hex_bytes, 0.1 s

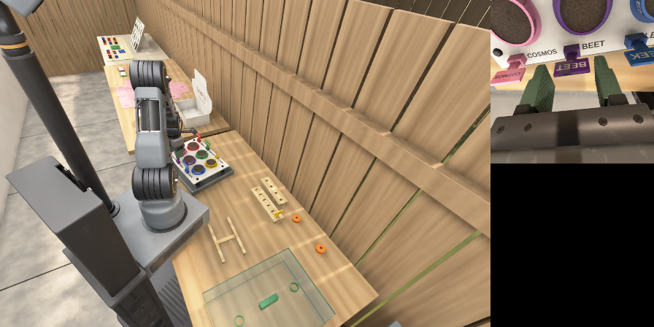R -293 764 899, 0 100 0, 65 0 -76, 51. Base. Camera 1691, 4 67 74, 100 -6 0

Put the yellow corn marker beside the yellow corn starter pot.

83C8C0740800800800761800800800
